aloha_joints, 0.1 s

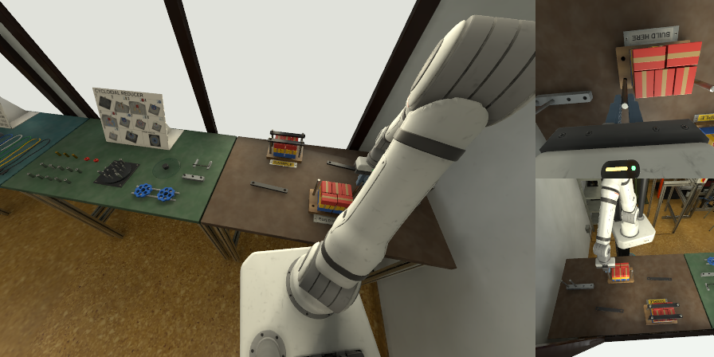R joints 40 20 122 0 37 -24, 391 -274 155, 0 0 -100, 27 96 0, 11. Torso joints 568. Base. Camera -2 143 741, 61 -5 -79, -9 -100 0
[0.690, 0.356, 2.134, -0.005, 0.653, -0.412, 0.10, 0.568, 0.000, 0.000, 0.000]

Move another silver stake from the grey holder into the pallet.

[0.690, 0.367, 2.145, -0.005, 0.632, -0.413, 0.06, 0.568, 0.000, 0.000, 0.000]
